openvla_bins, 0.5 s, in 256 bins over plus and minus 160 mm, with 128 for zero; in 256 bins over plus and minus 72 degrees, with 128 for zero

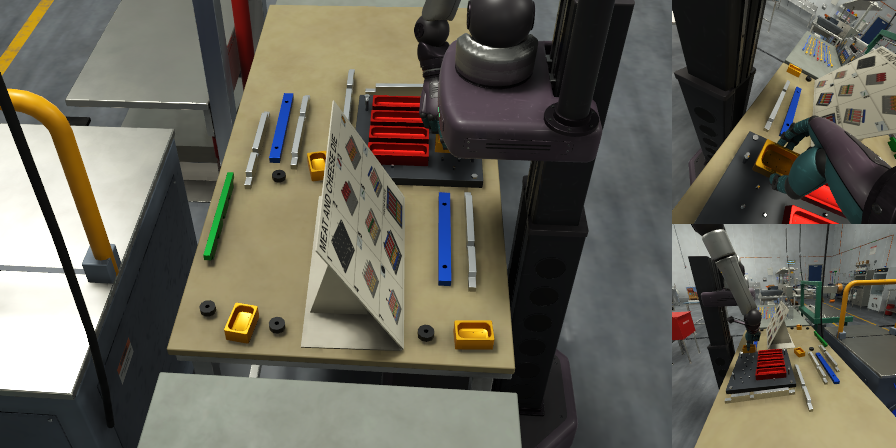R 258 -196 1786, 25 73 64, -14 68 -72, 40, tips 14 18 124, 24 73 126, 6 74 125, -10 43 56, -22 42 51. Base. Camera 2058, -3 -72 -70

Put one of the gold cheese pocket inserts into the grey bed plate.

129 138 137 128 128 128 67 128 128 128 128 128 128 128 128 128 128 128 128 128 128 128 128 128 128
